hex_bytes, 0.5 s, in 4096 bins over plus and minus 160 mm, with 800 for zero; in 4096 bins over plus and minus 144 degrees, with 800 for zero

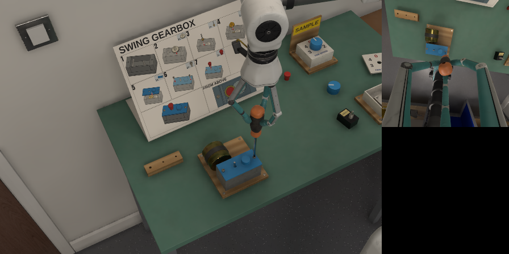R 102 813 643, 1 100 -1, 100 -1 9, 25, tips 0 -21 198, 19 10 198, -11 7 197. Base. Camera 1055, -6 79 61, 100 7 0

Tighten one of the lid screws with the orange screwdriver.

8097C68008087F5B30F19800800800800800800800800800800800800
